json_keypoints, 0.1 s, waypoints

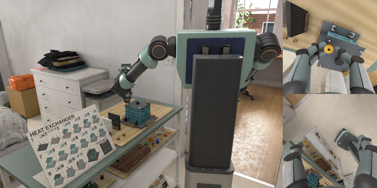R 582 -167 226, -1 0 -100, -83 -56 1, 126, tips 0 -80 143, 12 78 144, -12 79 144. L 463 493 178, -1 0 -100, 98 -18 0, 17, tips 0 17 145, 12 -17 147, -12 -17 147. Base. Camera -1007 158 759, 93 15 -33, 15 -99 -3
{"right": {"points": [583.0, -166.5, 346.4, 642.7, -126.3, 225.8, 521.6, -208.0, 227.1], "thumb": [0.0, -79.9, 142.7], "index": [11.5, 78.5, 143.9], "middle": [-11.5, 78.8, 143.9]}, "left": {"points": [463.3, 493.4, 297.5, 480.9, 489.7, 177.5, 444.6, 496.4, 177.6], "thumb": [0.0, 17.0, 145.1], "index": [11.5, -17.2, 146.7], "middle": [-11.5, -16.9, 146.7]}, "base": [0.0, 0.0, 0.000]}

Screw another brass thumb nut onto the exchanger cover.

{"right": {"points": [582.4, -167.1, 346.0, 643.5, -127.0, 226.0, 522.3, -208.5, 226.0], "thumb": [0.0, -79.0, 143.0], "index": [11.5, 78.8, 143.7], "middle": [-11.5, 79.1, 143.7]}, "left": {"points": [463.7, 494.0, 297.1, 473.7, 491.8, 177.0, 452.6, 495.7, 177.1], "thumb": [0.0, 12.0, 143.6], "index": [11.5, -12.9, 145.5], "middle": [-11.5, -14.6, 146.1]}, "base": [0.3, 0.1, 0.000]}
